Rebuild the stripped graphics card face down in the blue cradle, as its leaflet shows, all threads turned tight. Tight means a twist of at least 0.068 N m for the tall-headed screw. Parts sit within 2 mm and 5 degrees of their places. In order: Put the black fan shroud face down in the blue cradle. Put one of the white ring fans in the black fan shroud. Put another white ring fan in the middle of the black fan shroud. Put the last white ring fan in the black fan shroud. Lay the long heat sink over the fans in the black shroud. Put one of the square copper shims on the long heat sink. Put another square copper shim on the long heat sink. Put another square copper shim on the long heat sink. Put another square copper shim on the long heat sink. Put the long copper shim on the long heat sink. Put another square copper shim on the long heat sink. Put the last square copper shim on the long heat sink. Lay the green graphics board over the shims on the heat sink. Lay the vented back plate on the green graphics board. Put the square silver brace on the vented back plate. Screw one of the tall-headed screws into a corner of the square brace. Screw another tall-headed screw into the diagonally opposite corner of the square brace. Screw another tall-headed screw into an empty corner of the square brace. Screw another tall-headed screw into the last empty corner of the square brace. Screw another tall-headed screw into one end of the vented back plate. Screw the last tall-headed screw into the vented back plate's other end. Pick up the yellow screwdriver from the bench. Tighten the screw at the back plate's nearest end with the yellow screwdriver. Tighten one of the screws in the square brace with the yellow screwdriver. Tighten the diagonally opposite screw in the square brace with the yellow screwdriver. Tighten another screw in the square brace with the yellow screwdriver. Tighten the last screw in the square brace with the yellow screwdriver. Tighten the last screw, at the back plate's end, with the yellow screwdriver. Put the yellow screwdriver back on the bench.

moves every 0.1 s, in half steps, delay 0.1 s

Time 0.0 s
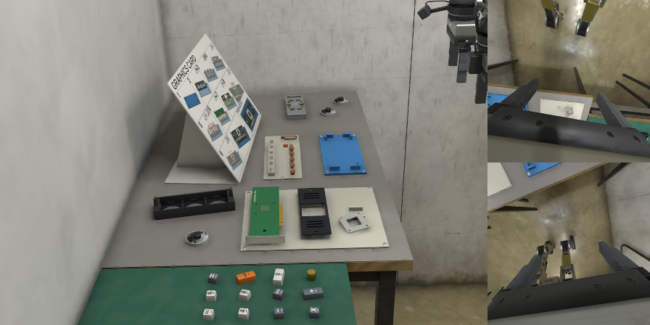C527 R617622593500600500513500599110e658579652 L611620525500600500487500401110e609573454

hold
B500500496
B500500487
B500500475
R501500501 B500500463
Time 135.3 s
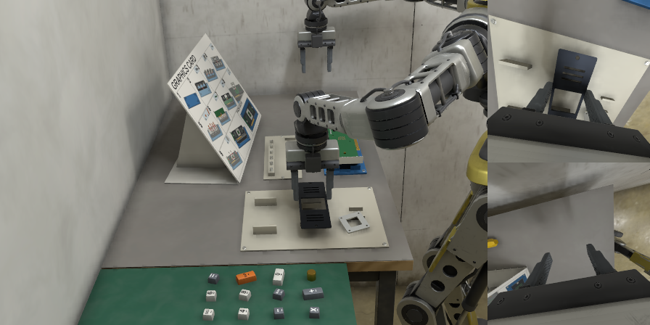C527 R544651693500600500600500497067e616590694 L527669538500600500600500498061e555596474

L529478586e441524554
L532496600e429530573
L533498604
L537500603
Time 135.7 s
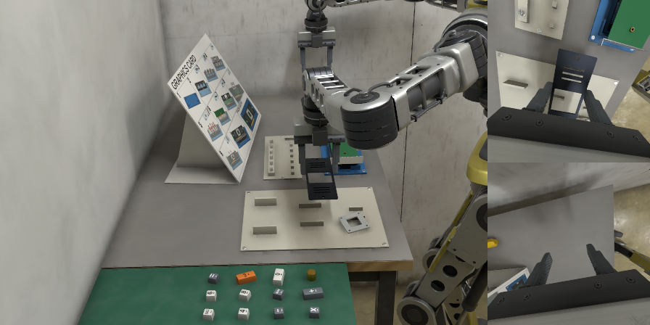C527 R544651693500600500600500497067e616590694 L532662556500600500600500497061e544601485

L536500601
L534500603
L534498603501502499500
L534498603
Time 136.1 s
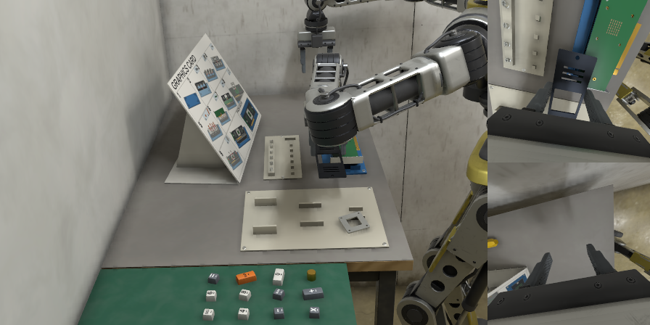C527 R544651693500600500600500497067e616590694 L540662578500600500600500497061e531609507

L536500601e480514613
L533504596e489508604
L528508584
L522510564
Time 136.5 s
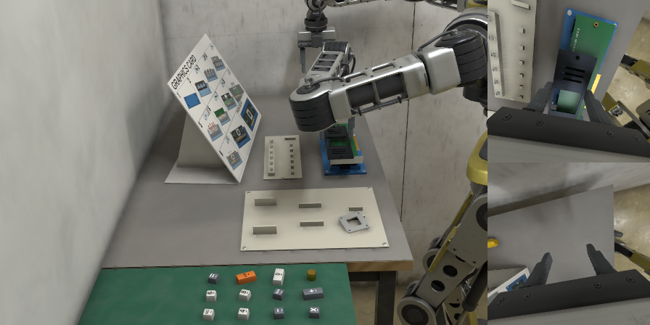C527 R544651693500600500600500497067e616590694 L548663600500600500600500497061e527612531

L515506541
L508504523
hold
hold
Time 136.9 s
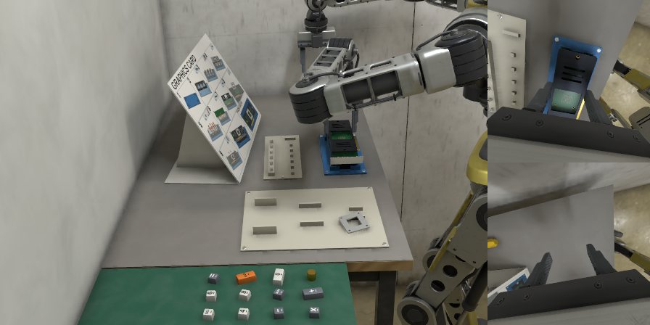C527 R544651693500600500600500497067e616590694 L551664610500600500600500497061e527614542

hold
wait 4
L500502500
L500506500
L500508500
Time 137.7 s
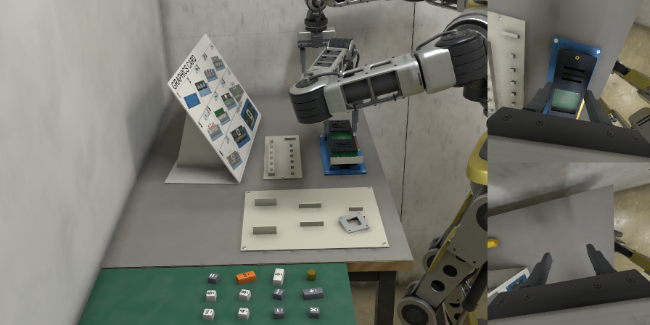C527 R544651693500600500600500497067e616590694 L551664611500600500600500497061e528614542

L500506500
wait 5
L500502500500502500500
L499502501
hold
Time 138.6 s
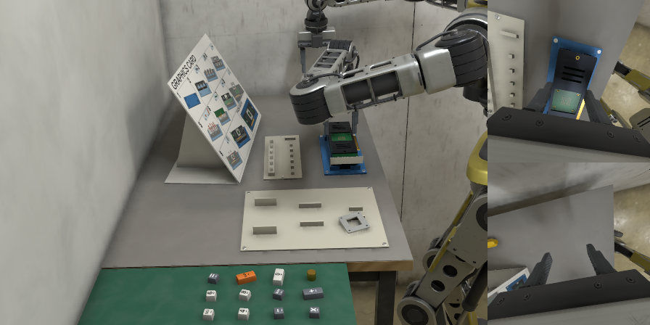C527 R544651693500600500600500497067e616590694 L551665611500600500600500496061e528614542

L500502500501500501500
hold
hold
hold
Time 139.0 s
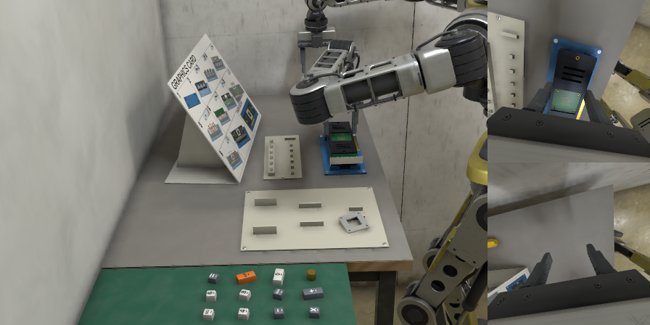C527 R544651693500600500600500497067e616590694 L551665611500600501600500496061e528614542

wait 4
L501502499500498500500
hold
L500502497500502500500
L499502499500506500500
L497502503
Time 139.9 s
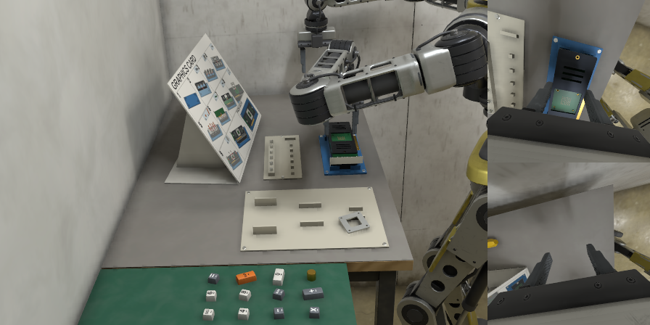C527 R544651693500600500600500497067e616590694 L551666610499600501600501496061e528614542

L497500506500502500500
L498498504500498500500
L501498501500496500500
hold
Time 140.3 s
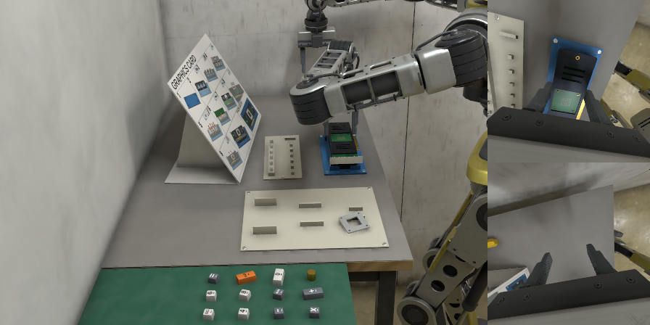C527 R544651693500600500600500497067e616590694 L551666611500600500600500496061e528614543

hold
L500500500500502500500
L497500500500504500500
hold
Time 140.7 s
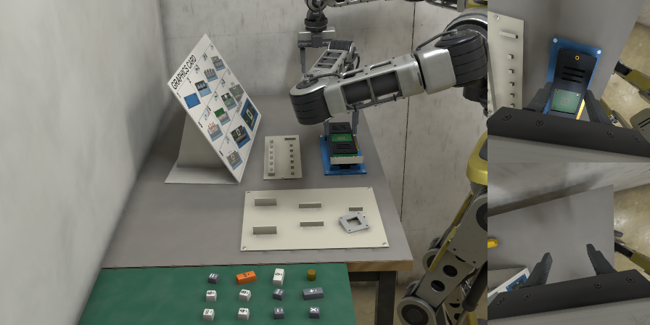C527 R544651693500600500600500497067e616590694 L551666611500600500600500496061e528614543

L500500500503500500500
hold
L500500500500500500500
hold
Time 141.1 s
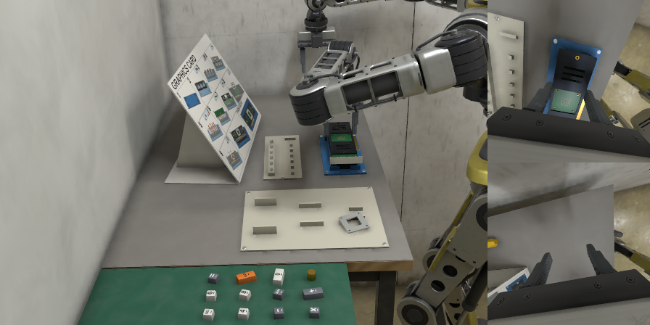C527 R544651693500600500600500497067e616590694 L551666611500600501600500496061e528614542

hold
hold
L500500500500500500510
hold
hold
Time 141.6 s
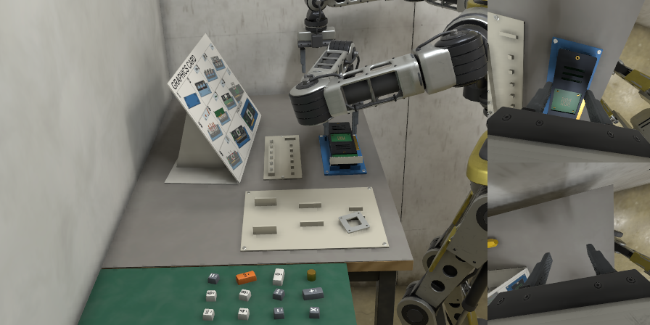C527 R544651693500600500600500497067e616590694 L551666611500600501600500496072e528614542

hold
L501492499
L500478497
L495470480500498500500
L490470449503494500500
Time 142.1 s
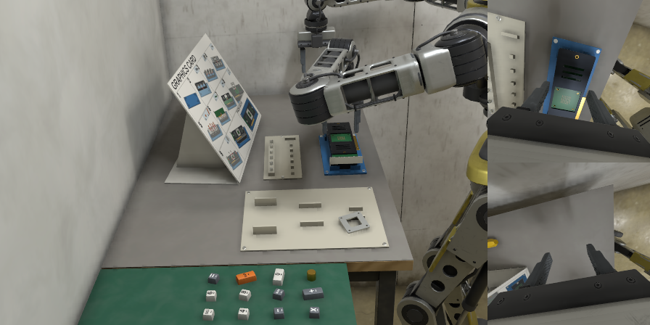C527 R544651693500600500600500497067e616590694 L551664610500600501600500496071e527613542

L485476423504490499500
L482488409504490499500
L481498405504490499500
L483502403504490499500
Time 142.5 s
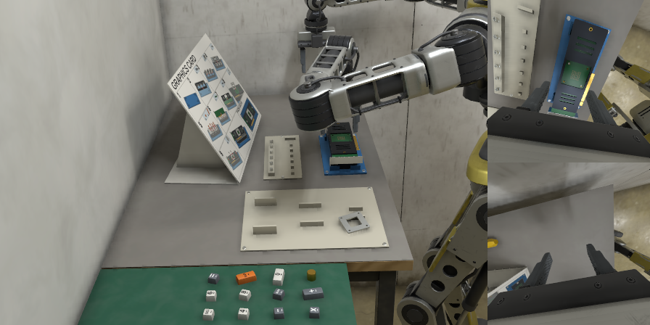C527 R544651693500600500600500497067e616590694 L548659596500600504600500502071e527611525

L483502403504490499500
L483500403504490499500
L480500403504490499500
L480500403503490497500
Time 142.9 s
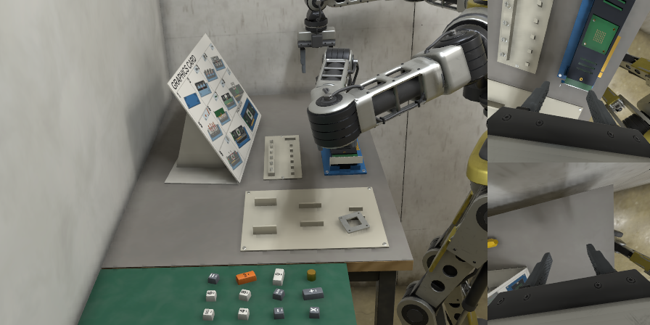C527 R544651693500600500600500497067e616590694 L545659577500600507600499509071e535607498

L483500403503490497500
L484502402504490499500
L490504402506490497500
L498506402506490497500
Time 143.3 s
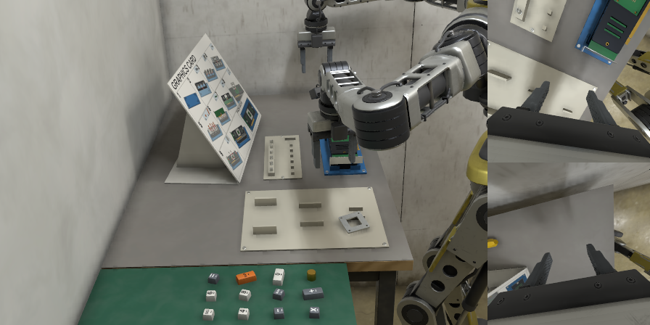C527 R544651693500600500600500497067e616590694 L540659553501599511598497517071e553597476

L508510404504490499500
L518514406503490497500e603446460
L525516413503492497500e597458474
L524516427503492500500
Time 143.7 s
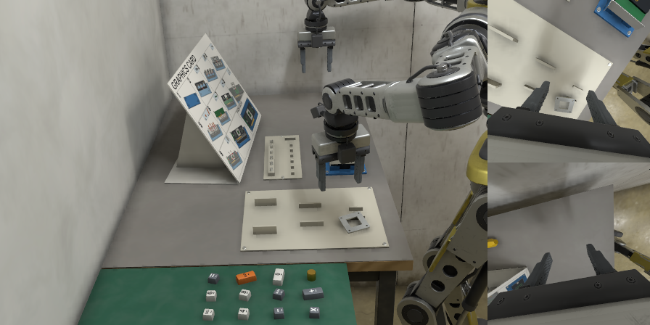C527 R544651693500600500600500497067e616590694 L542661532502599515597494524071e575584464

L523512445501494499500
L514508465
L506504480500498500500
hold
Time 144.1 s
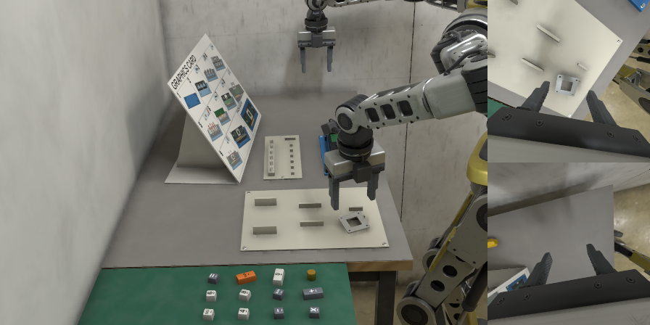C527 R544650693500600500600500497067e616590694 L546664520502598517596493528071e589578462

hold
hold
hold
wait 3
L500514500503500500491
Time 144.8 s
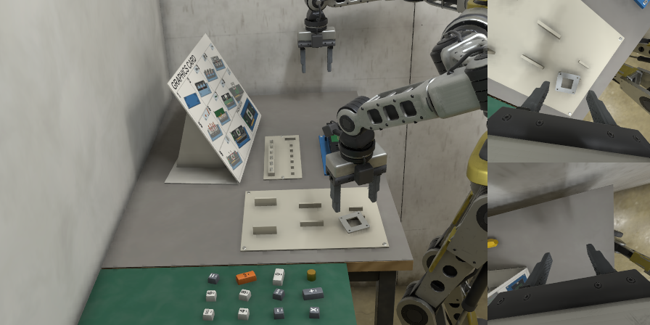C527 R544651693500600500600500497067e616590694 L547664519502598517596493529071e590577462

L500526500507500502500
L500530497
L500528497501500501500
L500526500501500501500
